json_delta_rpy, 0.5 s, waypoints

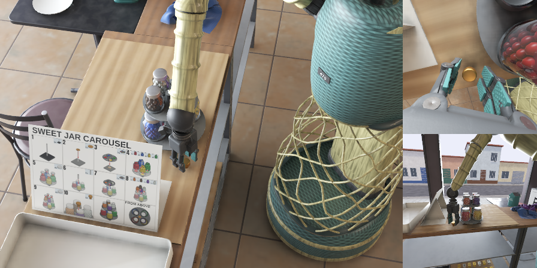R 684 -74 849, 0 0 -100, -95 -31 0, 47. Base. Camera 1120 879 2388, -28 -53 -80, -87 50 -3

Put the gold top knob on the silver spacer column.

{"arm": {"position": {"x": 0.2, "y": 0.2, "z": 7.5}, "grip": 0.13}, "base": {"forward": 0.1, "left": 0.0, "turn_left": 0.0}}
